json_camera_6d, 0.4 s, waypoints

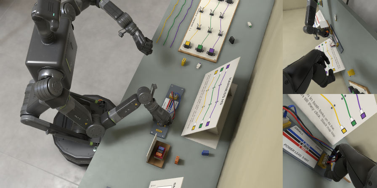R 109 158 1830, -4 66 75, 92 31 -23, 14, tips 16 27 106, 17 67 107, 6 45 63, -10 43 56, -22 42 51. L 68 -258 1925, 88 26 39, 5 -88 47, 8, tips 17 -30 107, 18 -64 108, 6 -43 74, -10 -40 66, -22 -39 60. Base. Camera 1724, -4 -48 -88
{"right": {"position": [0.109, 0.158, 1.830], "rotation": [0.387, -0.679, 0.624, 0.921, 0.314, -0.229], "gripper": 0.014, "thumb": [0.016, 0.027, 0.106], "index": [0.017, 0.067, 0.107], "middle": [0.006, 0.045, 0.063], "ring": [-0.010, 0.043, 0.056], "little": [-0.022, 0.042, 0.051]}, "left": {"position": [0.068, -0.258, 1.925], "rotation": [-0.467, 0.400, 0.789, 0.046, -0.880, 0.473], "gripper": 0.008, "thumb": [0.017, -0.030, 0.107], "index": [0.018, -0.064, 0.108], "middle": [0.006, -0.043, 0.074], "ring": [-0.010, -0.040, 0.066], "little": [-0.022, -0.039, 0.060]}, "base": [0.000, 0.000, 0.000]}

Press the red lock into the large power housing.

{"right": {"position": [0.108, 0.159, 1.830], "rotation": [0.380, -0.681, 0.627, 0.924, 0.318, -0.214], "gripper": 0.017, "thumb": [0.016, 0.024, 0.106], "index": [0.017, 0.068, 0.107], "middle": [0.006, 0.044, 0.063], "ring": [-0.010, 0.043, 0.056], "little": [-0.022, 0.042, 0.051]}, "left": {"position": [0.068, -0.257, 1.925], "rotation": [-0.468, 0.399, 0.788, 0.046, -0.880, 0.473], "gripper": 0.008, "thumb": [0.018, -0.030, 0.106], "index": [0.018, -0.064, 0.108], "middle": [0.006, -0.043, 0.074], "ring": [-0.010, -0.041, 0.066], "little": [-0.021, -0.039, 0.060]}, "base": [0.000, 0.000, 0.000]}
